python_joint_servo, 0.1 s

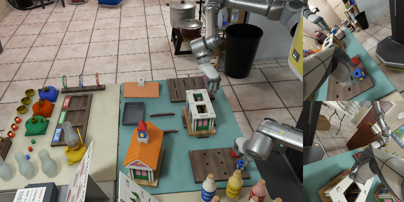R joints 86 53 -89 115 119 -42 -56, 520 -38 167, 6 8 -100, -45 89 4, 0, tips 17 40 133, 18 62 134, 7 47 80, -11 43 71. L joints 26 79 -41 122 104 -56 -55, 460 322 78, 0 0 -100, 0 100 0, 22, tips 14 -24 134, 16 -77 135, 7 -47 80, -11 -44 71. Torso joints 711. Base. Camera 843 1014 1008, -2 -77 -64, -100 6 -5
right.servo_j([1.498, 0.920, -1.548, 2.009, 2.074, -0.735, -0.974])
right.gripper.move(0.000)
right.move_thumb(0.017, 0.040, 0.133)
right.move_index(0.018, 0.062, 0.134)
right.move_middle(0.007, 0.047, 0.080)
right.move_ring(-0.011, 0.043, 0.071)
left.servo_j([0.451, 1.379, -0.717, 2.129, 1.813, -0.974, -0.957])
left.gripper.move(0.022)
left.move_thumb(0.014, -0.024, 0.134)
left.move_index(0.016, -0.077, 0.135)
left.move_middle(0.007, -0.047, 0.080)
left.move_ring(-0.011, -0.044, 0.071)
torso.move(0.711)
base.move(0.000, 0.000, 0.000)

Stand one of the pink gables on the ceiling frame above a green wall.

right.servo_j([1.452, 0.944, -1.489, 1.954, 2.202, -0.916, -1.230])
right.move_thumb(0.016, 0.036, 0.134)
right.move_index(0.017, 0.065, 0.135)
right.move_middle(0.007, 0.047, 0.081)
right.move_ring(-0.011, 0.043, 0.072)
left.servo_j([0.452, 1.380, -0.715, 2.130, 1.815, -0.975, -0.957])
left.move_thumb(0.015, -0.024, 0.135)
left.move_index(0.017, -0.077, 0.135)
torso.move(0.709)
